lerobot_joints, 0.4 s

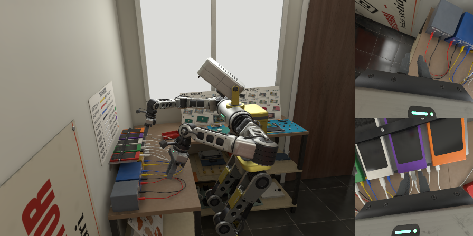R joints 87 33 -75 83 71 -89 47, 581 -171 167, 34 0 -94, -1 -100 0, 23. L joints 131 78 -119 116 84 -78 45, 447 370 205, 43 6 -90, 14 -99 0, 21. Torso joints 378. Base. Camera 448 1152 740, -6 -94 -34, -99 8 -6
{"right_j1.pos": 86.6, "right_j2.pos": 33.3, "right_j3.pos": -75.0, "right_j4.pos": 82.9, "right_j5.pos": 70.5, "right_j6.pos": -89.3, "right_j7.pos": 47.5, "right_grip.pos": 21, "left_j1.pos": 130.7, "left_j2.pos": 78.2, "left_j3.pos": -118.7, "left_j4.pos": 115.6, "left_j5.pos": 84.1, "left_j6.pos": -78.3, "left_j7.pos": 44.9, "left_grip.pos": 19, "t1.pos": 378.1, "forward.pos": 0.0, "left.pos": 0.0, "turn_left.pos": 0.0}

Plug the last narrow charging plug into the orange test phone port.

{"right_j1.pos": 87.4, "right_j2.pos": 34.0, "right_j3.pos": -74.4, "right_j4.pos": 84.8, "right_j5.pos": 71.2, "right_j6.pos": -90.9, "right_j7.pos": 48.5, "right_grip.pos": 21, "left_j1.pos": 130.7, "left_j2.pos": 78.3, "left_j3.pos": -118.7, "left_j4.pos": 115.6, "left_j5.pos": 84.1, "left_j6.pos": -78.3, "left_j7.pos": 45.0, "left_grip.pos": 19, "t1.pos": 378.1, "forward.pos": -0.2, "left.pos": 0.0, "turn_left.pos": 0.0}
